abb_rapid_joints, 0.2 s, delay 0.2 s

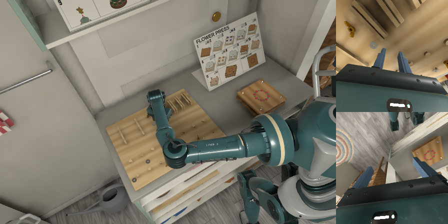R joints 156 51 -111 117 -41 102 -117, 287 -205 321, 0 0 -100, 0 100 0, 110. L joints 36 91 -40 87 -88 86 -38, 365 578 45, 1 -1 -100, -56 -83 0, 34. Torso joints 341. Base. Camera -301 538 980, 62 0 -79, -15 -98 -12
T_ROB_R: MoveAbsJ [155.7,51.1,-111.1,116.7,-40.8,101.6,-117.0], vmax, fine, tool0;
T_ROB_R: g_MoveTo 110.0;
T_ROB_L: MoveAbsJ [36.3,91.2,-39.8,86.8,-88.3,86.1,-38.2], vmax, fine, tool0;
T_ROB_L: g_MoveTo 33.6;
Set_torso [341.4];
Set_base [0.0,0.0,0.0];

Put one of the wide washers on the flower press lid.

T_ROB_L: MoveAbsJ [36.6,89.6,-39.3,84.6,-89.8,86.8,-39.3], vmax, fine, tool0;
Set_base [-0.2,0.1,0.0];
